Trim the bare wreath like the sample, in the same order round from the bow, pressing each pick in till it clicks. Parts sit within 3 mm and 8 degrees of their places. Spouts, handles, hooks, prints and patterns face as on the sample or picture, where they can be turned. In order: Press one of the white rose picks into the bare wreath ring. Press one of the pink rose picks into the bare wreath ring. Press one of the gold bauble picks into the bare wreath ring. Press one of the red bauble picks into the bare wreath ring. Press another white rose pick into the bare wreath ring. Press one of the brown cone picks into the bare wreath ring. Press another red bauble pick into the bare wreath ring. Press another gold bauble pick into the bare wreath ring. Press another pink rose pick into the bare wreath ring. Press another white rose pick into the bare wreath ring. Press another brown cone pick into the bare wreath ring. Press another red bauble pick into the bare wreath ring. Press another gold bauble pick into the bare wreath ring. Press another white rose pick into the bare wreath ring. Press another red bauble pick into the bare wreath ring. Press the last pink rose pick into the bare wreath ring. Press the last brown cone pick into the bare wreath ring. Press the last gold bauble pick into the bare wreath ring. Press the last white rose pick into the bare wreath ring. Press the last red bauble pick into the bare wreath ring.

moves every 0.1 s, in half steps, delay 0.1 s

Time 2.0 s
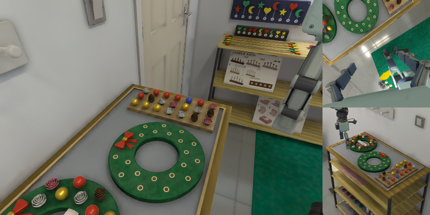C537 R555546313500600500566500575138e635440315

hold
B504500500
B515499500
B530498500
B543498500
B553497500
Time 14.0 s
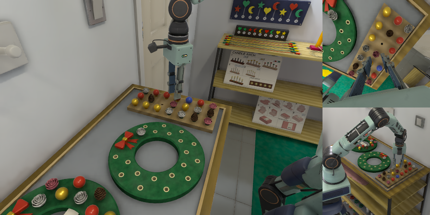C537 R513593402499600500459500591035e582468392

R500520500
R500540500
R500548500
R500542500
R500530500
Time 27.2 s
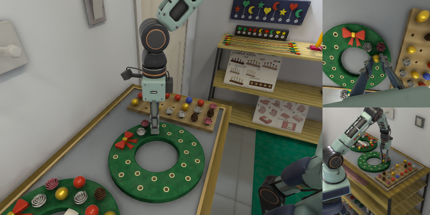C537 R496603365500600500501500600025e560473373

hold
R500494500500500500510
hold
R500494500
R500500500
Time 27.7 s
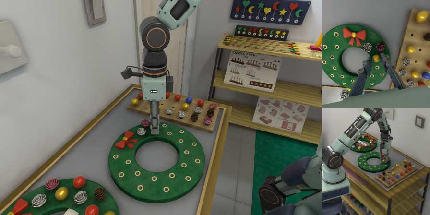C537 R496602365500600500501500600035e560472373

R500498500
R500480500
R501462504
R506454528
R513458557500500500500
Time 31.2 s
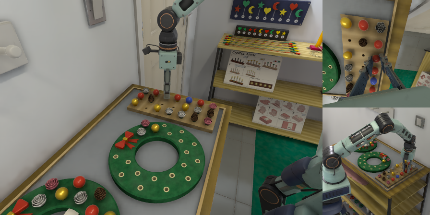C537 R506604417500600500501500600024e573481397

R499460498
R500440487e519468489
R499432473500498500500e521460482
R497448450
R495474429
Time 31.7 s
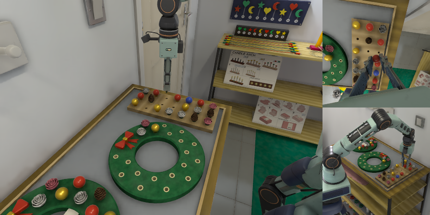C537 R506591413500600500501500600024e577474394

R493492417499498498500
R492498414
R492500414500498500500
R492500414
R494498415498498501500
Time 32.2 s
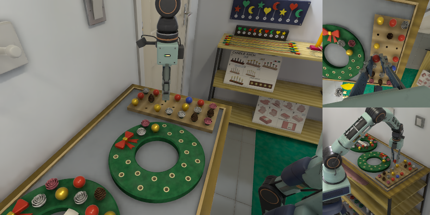C537 R504589390500600501499499600024e575466384

R494500419498496501500
R495500434
R497500450
R497500475
hold
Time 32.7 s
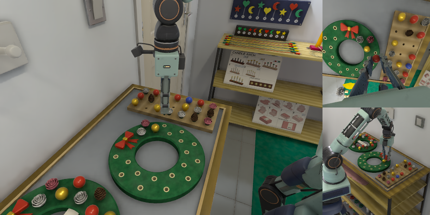C537 R503589373500600500497500600024e572463376

hold
R500500500
R500504500
R502520499
R503538501
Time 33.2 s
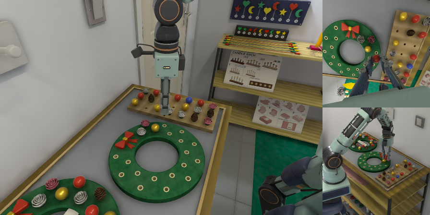C537 R503589372500600500497500600024e571463375

R501548502
R501548502e479526512
R500536500e484522510
R500528500
R500524500
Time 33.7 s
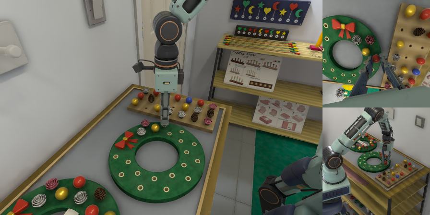C537 R503601372500600500497500600024e567469378

R500524500
R500524500
R500530500
R500532500
hold
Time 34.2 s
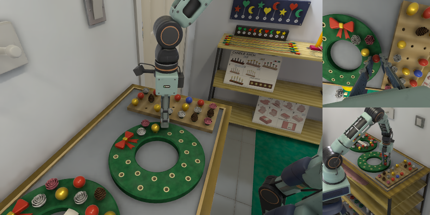C537 R503603372500600500497500600024e565471378

hold
R500514500
R500498500
R500494500
hold
hold
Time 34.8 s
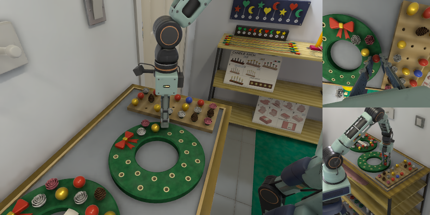C537 R503603372500600500497500600024e566470378

R500494500500498500511
hold
hold
R500500500
R500494500
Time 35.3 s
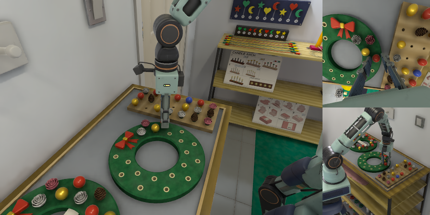C537 R503602372500600500496500600036e566470378

R500476500500502500500
R502460506500508500500
R509456524500520500500
R513462546500532500500
R517480564499538498500
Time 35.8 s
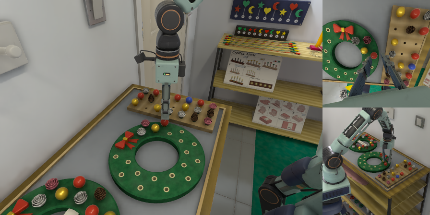C537 R504593376500600500507500600036e570465377

R519496568499538498500
R514508557500536500500
R511508541500532500500
R505504519500518500500
hold
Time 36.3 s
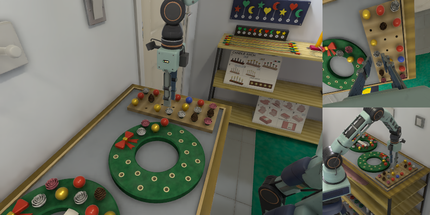C537 R508593390500600499539500592036e574465380

hold
R499520498
R499540498
R500548500
R500544500
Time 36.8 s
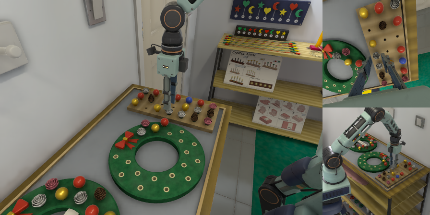C537 R508598390500600500539500592036e572467381

R500530500
R500516500
R500506500
hold
hold
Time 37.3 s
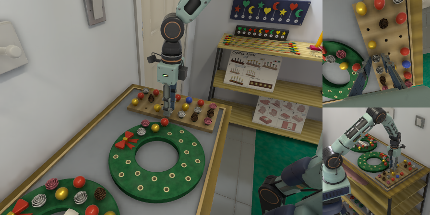C537 R508604390500600500539500592036e569471382

R500500500500500500481
hold
hold
hold
hold
hold
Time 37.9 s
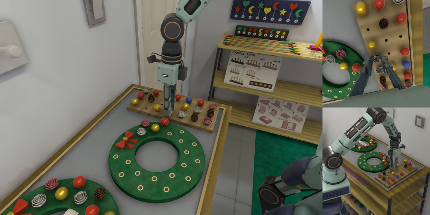C537 R508604390500600500539500592027e569471382

R499496498e504498505
R499480498e511490502
R501460497
R500440487
R498430471
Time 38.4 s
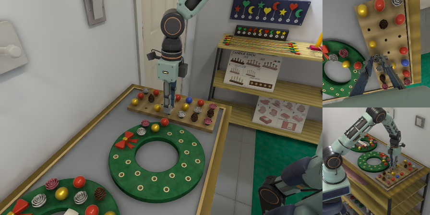C537 R508600390500600500539500592027e571468382

R499448445
R499474422
R497492410
R496498414
R498500430
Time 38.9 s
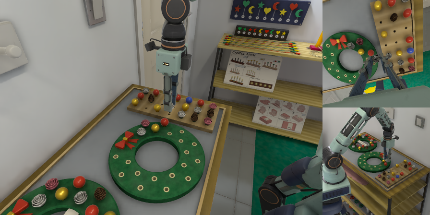C537 R508589374500600500539500592027e573460372

R499500451
R499500475
R499502492
hold
hold
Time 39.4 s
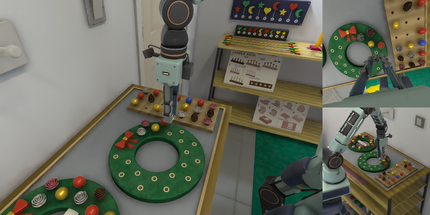C537 R507589363500600500539500592027e572458367

R502520499
R503540501
R501548502
R500546500
R500536500
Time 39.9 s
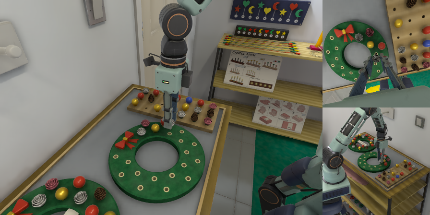C537 R508596363501600500539500592027e568462368

R500526500
R500524500
R500524500
R500522500
R500530500e488516509
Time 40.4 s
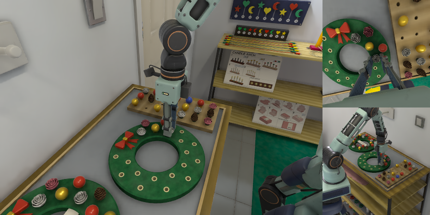C537 R508603363500600500539500592027e564466368

R500532500e488516509
Re489516504
hold
hold
R500512500
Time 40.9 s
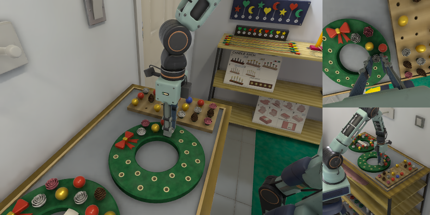C537 R508603363500600500539500592027e564466369

R502496499
R502492499
hold
hold
hold
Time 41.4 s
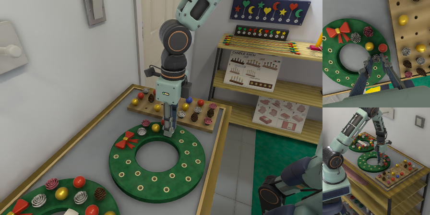C537 R508603362500600500539500592027e565465369

R498492501500500500510
R498494501500500500508
hold
hold
R502490499
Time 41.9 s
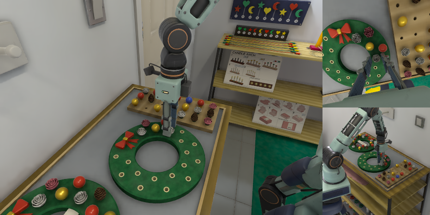C537 R507602363500600500539500592035e565465369

R502470499500498500500
R515456507500490500500
R539454524500476500500
R562466541500466500500
R579484552500460500500
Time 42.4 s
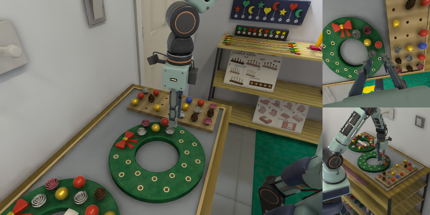C537 R513593366500600500527500596035e572459369

R588498555499460498500
R592502558499462498500
R588502555499462498500e563484532
R581504553499462498500e559490532
R570506545500462500500e548494525
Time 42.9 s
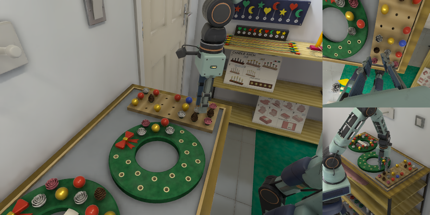C537 R537592381500600500491500600035e589452377

R552506532502462499500e537496520
R530504519501470497500e520500514
R512504509499486498500
hold
hold
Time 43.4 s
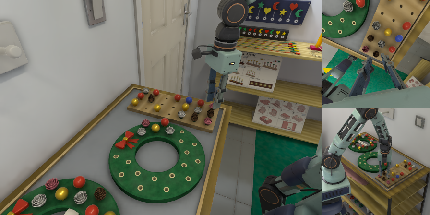C537 R546593388500600500467500594035e598452382

hold
R500518500
R500538500
R499548498
R499544498
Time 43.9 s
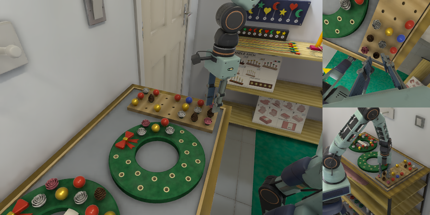C537 R546598387500600500467500594035e595454384

R500530500
R500516500
R500506500
hold
hold
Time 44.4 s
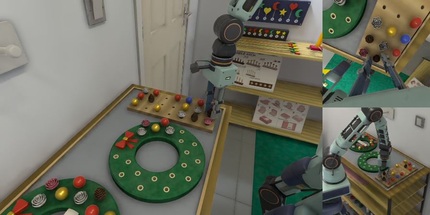C537 R546604387500600500467500594035e590458386

R501500502500500500479
hold
R500500500
hold
hold
hold
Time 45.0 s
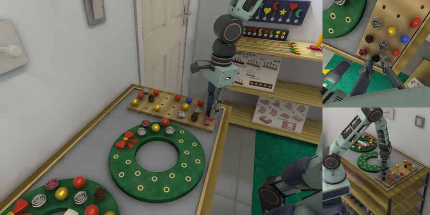C537 R546604387500600500467500594023e590458386

R500496500
R500480500
R499460498
R491440493
R479432484500498500500
